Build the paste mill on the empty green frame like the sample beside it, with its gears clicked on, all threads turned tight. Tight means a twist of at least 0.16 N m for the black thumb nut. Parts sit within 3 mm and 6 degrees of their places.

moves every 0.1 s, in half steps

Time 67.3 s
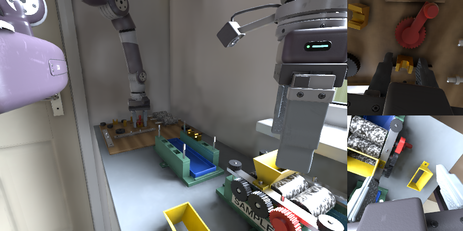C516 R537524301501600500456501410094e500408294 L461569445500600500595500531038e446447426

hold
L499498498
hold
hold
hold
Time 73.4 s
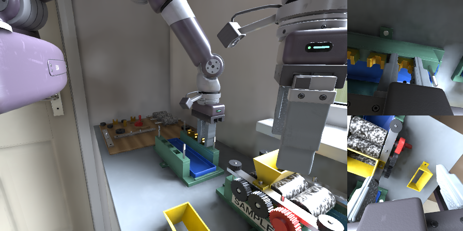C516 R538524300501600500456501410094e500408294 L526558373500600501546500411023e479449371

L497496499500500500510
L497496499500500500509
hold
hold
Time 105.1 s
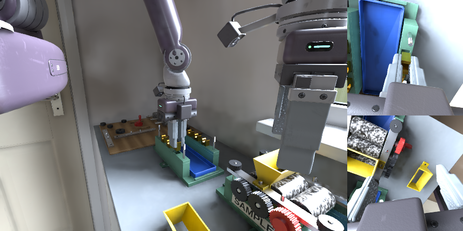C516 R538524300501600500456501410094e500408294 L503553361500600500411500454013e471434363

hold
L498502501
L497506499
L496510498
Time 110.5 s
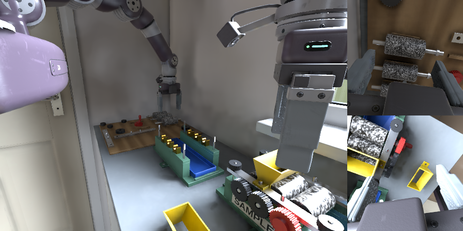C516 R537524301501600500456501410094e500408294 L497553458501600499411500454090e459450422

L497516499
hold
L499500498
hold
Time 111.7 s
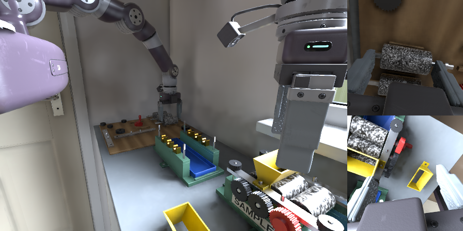C516 R537524301501600500456501410094e500408294 L497564457500600500411500454090e460459423

L497502499
hold
L497498499500500500474
L499498498
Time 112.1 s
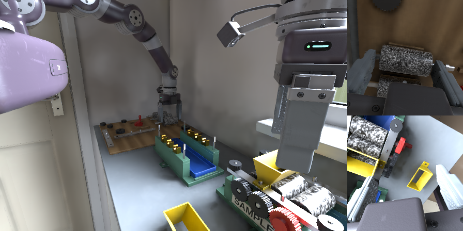C516 R537524301501600500456501410094e500408294 L497565458500600500411500454076e460460423

hold
hold
hold
hold
L499486498
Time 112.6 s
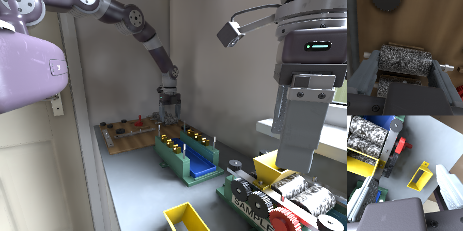C516 R537524301501600500456501410094e500408294 L497565458500600500411500454076e460460423

L498472494
L501456476
L503448453
L506452429
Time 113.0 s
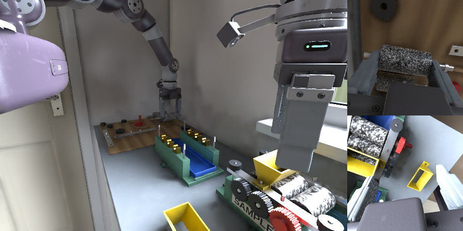C516 R537524301501600500456500410094e500408294 L498558453501600500411501454076e460451420

L509460408
L509464401
L509464401
L508464399
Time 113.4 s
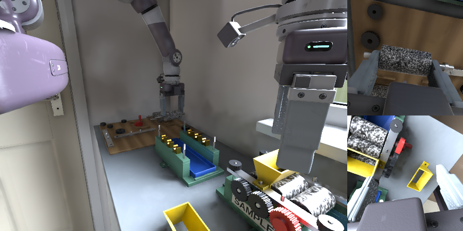C516 R538524301501600500456500410094e500408294 L500550432501600501411501454076e463438408

L508466399
L508466399
L509466401
L509466401
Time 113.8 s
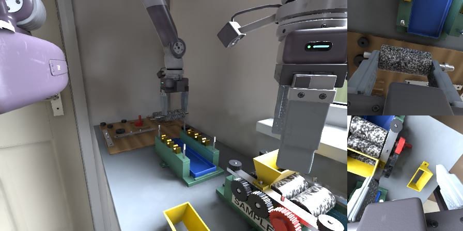C516 R537524300501600500456500410094e500408294 L502543410501600500411501454076e465429395

L509466401
L510474405
L507486416
L504514437
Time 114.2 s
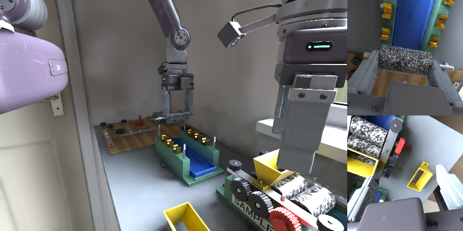C516 R538524300501600500456501410094e500408294 L505539388501600500411501454076e466424382

L501540461500498500500
L501542483
L498530494
L497514499
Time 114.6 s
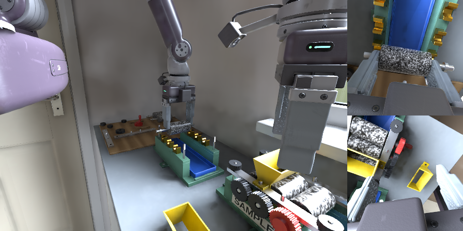C516 R538524300501600500456501410094e500408294 L505547385500600500412500453076e469430379

hold
hold
hold
hold
hold
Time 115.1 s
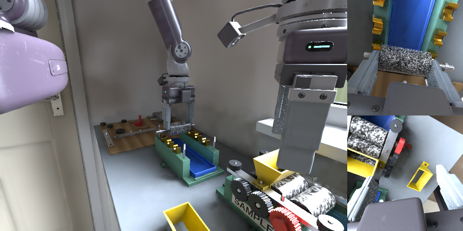C516 R538524300501600500456501410094e500408294 L505547385500600500412500453076e469430379

L497498502
hold
hold
hold
L497504502500502500500
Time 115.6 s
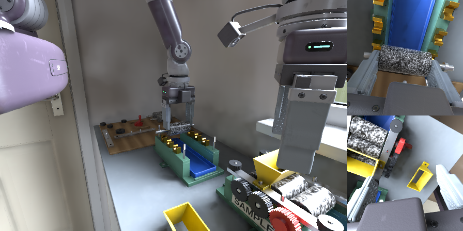C516 R538524300501600500456501410094e500408294 L505548385500600500412500453076e469430379

L497512502
L498516501
L498514501
L497516499
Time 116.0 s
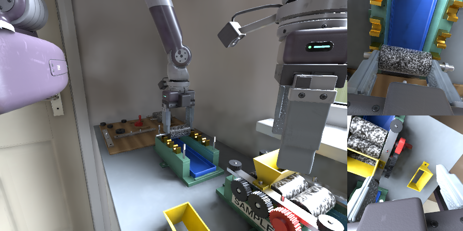C516 R538524300501600500456501410094e500408294 L505551385500600500411500454076e471434380

L497516499
hold
hold
hold
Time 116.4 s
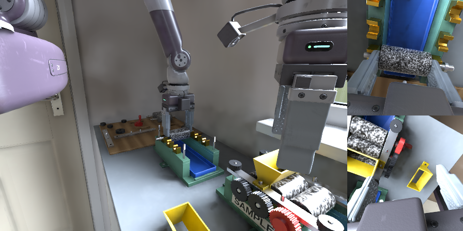C516 R537524300501600500456501410094e500408294 L505554385500600500411501454076e471435380

L497500502498500501510
L497500502498500501509
L498502501500500500500
hold
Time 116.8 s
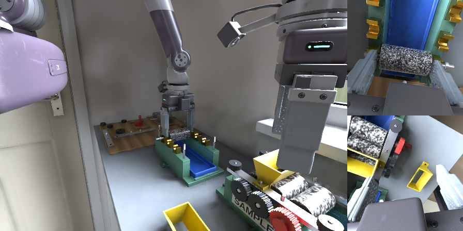C516 R537524300501600500456501410094e500408294 L505554385501600500411500454084e471435380

hold
hold
L497498499
L497486499
L497472502500498500500
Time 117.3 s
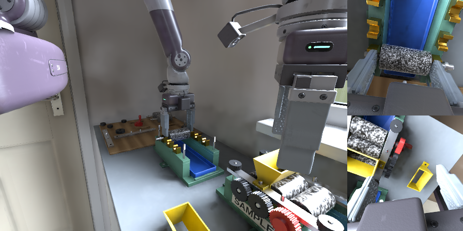C516 R538524300501600500456501410094e500408294 L505553385500600500411500454085e471435380

L494460513500488500500
L493458522500476500500
L493474529500468500500
L491492534500464500500
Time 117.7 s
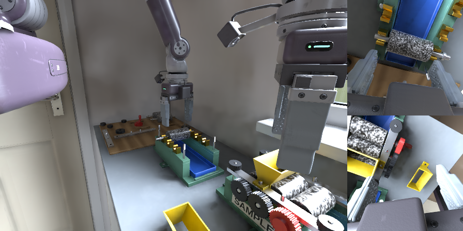C516 R537524300501600500456501410094e500408294 L504545389501600500420501440085e468429382

L492500536500464500500
L492502536500464500500
L490502535500464500500
L490502535500462500500
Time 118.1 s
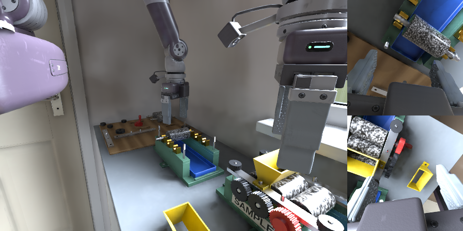C516 R538524300501600500456501410094e500408294 L503546398501600500440500420085e467429388

L491502534500462500500
L492502536501464502505
L492502536501464502500
L491502534502464499500
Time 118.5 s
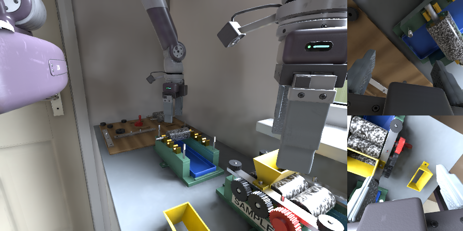C516 R538524300501600500456501410094e500408294 L501547405500600500465500406090e466431393

L491502534502464499500
L490500535500462500500
L491500534500462500500
L492502536502464499500
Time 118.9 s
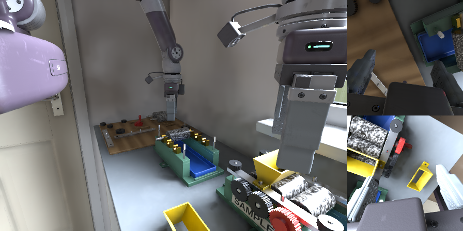C516 R537524300501600500456501410094e500408294 L500547413500600500494500400090e465432398

L492504536502464499500
L491502534500464500500
L491500534500464500500
L491502534500462500500
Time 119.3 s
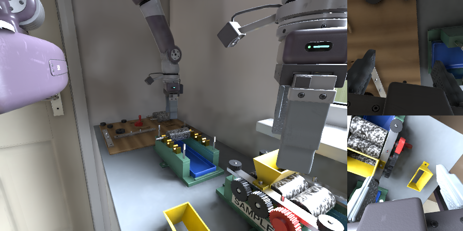C516 R538524300501600500456501410094e500408294 L499548421500600500521500402090e464433402

L491502534501462502500
L492502536503464501500
L491502534502464499500
L491502534500464500500
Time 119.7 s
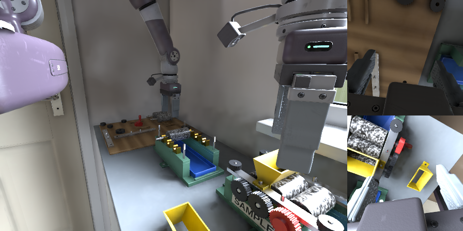C516 R538524301501600500456501410094e500408294 L497549429500600500548500413090e462435407

L491500534500464500500
L491502534500464500500
L492502536502464499500
L491502534502464499500
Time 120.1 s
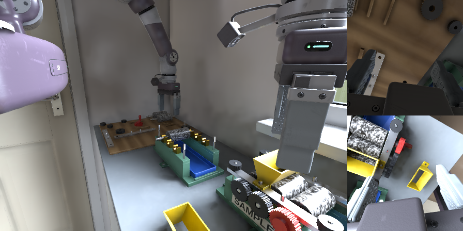C516 R537524301501600500456501410094e500408294 L496550437500600500571500430090e461438412

L491502534500464500500
L491502534500462500500
L491502534502462499500
L493502533503464501500
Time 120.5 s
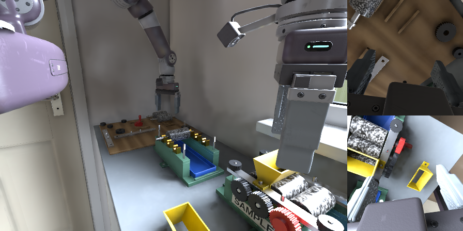C516 R537524301501600500456501410094e500408294 L494550445500600500588500453090e459440416

L493500533501464502500
L491502534500464500500
L492502536502464499500
L491502534502462499500
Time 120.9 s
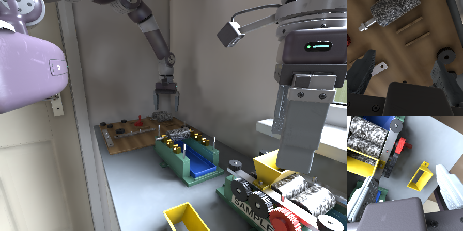C516 R537524301501600500456501410094e500408294 L493551452500600500597500476090e458444420

L491502534500464500500
L493500533500464500500
L493502533500462500500
L491502534502464499500
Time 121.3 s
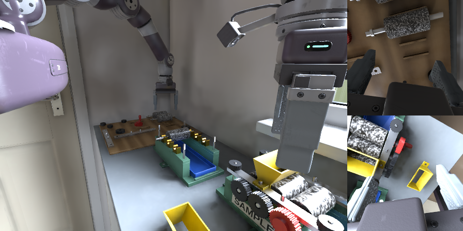C516 R537524301501600500456501410094e500408294 L491552461500600500600500508090e456448424

L491502534502464499500
L491500534500464500500
L493502533501464502500
L495502532503466501500
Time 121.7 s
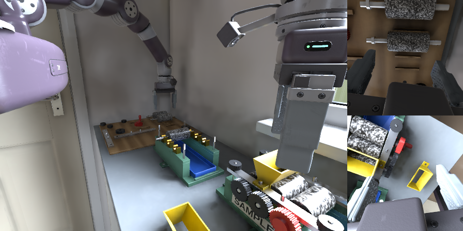C516 R537524301501600500456501410094e500408294 L490553469499600500593501536090e454453428

L494510520502478499500
L497516509502488499500
hold
L499500498
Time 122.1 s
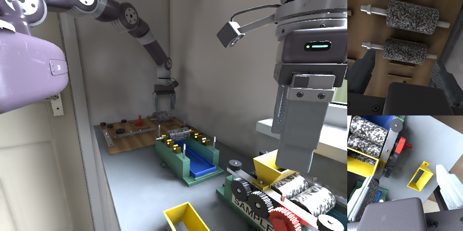C516 R537524301501600500456501410094e500408294 L489555472500600500589500546090e454457429

hold
hold
L497498499
hold
L499504498
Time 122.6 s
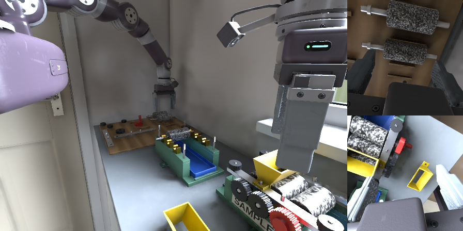C516 R537524301501600500456501410094e500408294 L489555472500600500589500546090e454456429

L499512496
L499522496
L499532498500498500500
L499534498
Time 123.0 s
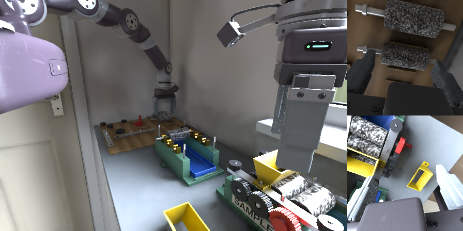C516 R537524301501600500456501410094e500408294 L489562471499600500588501547090e454461429

L499526498
L499514498
L499504498
hold
hold
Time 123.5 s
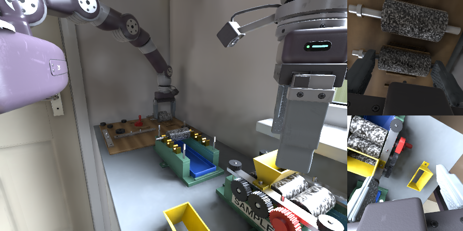C516 R537524301501600500456501410094e500408294 L490565472499600500588500547090e454465429

L498498497500500500475
hold
hold
hold
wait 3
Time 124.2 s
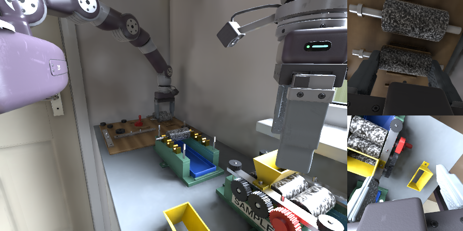C516 R537524301501600500456501410094e500408294 L490565471499600500588501547076e454465429

L498486497
L499476491
L506470470
L510468443
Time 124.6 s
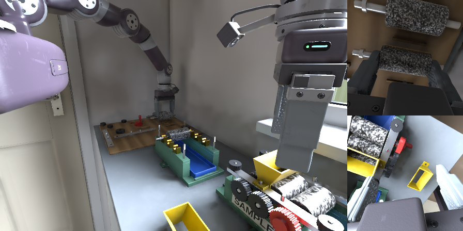C516 R537524301501600500456500410094e500408294 L490562469500600500588500547076e455460428

L516466418
L519464404
L518464400
L520464399
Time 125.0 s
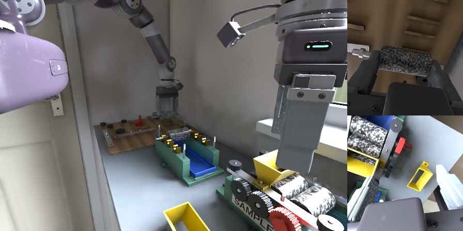C516 R537524301501600500456500410094e500408294 L494555449500600501588500547076e459446418

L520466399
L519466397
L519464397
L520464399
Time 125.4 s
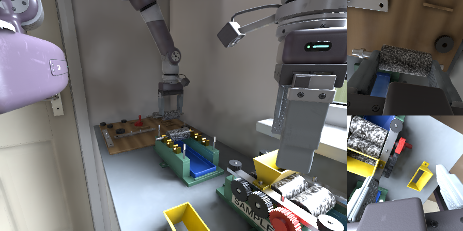C516 R538524301501600500456500410094e500408294 L499548427500600501588500547076e463435405

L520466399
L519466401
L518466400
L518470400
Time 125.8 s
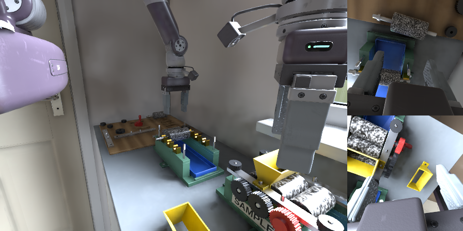C516 R537524300501600500456501410094e500408294 L504541405500600501588500547065e465427391

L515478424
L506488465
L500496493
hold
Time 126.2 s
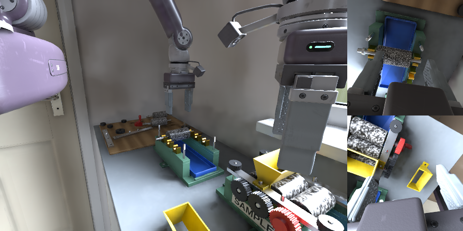C516 R538524300501600500456501410094e500408294 L506538395499600500588500547065e466425385

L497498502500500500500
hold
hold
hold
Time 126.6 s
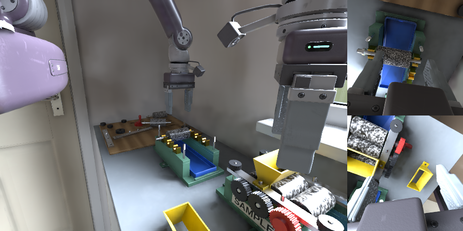C516 R538524300501600500456501410094e500408294 L506538395499600500588501547065e466425385

L495502510500502500525
L488506525500506500500
L477510546499510498500
L471516565499514498500
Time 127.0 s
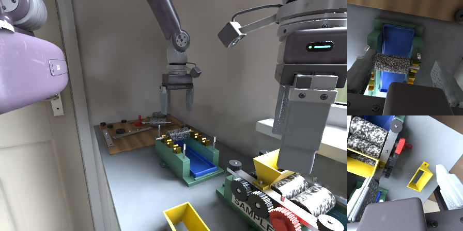C516 R538524300501600500456501410094e500408294 L503539400500600500590500543090e465425389

L466520580500518500500
L462522587500520500500
L461522590500520500500
L462522587500520500500
